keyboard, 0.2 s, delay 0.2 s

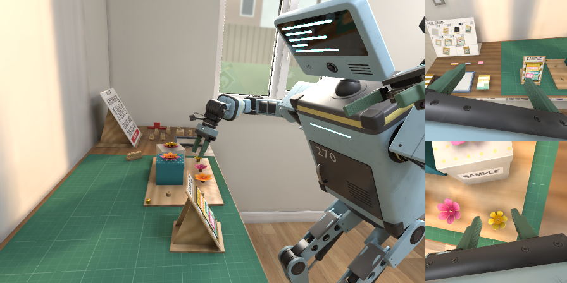R -39 376 1067, -32 93 -20, -51 1 86, 56. L 269 44 416, -87 45 -21, -7 30 95, 110. Base. Camera 430, 2 29 96, 100 -7 0

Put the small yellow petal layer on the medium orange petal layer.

R> f3 x7
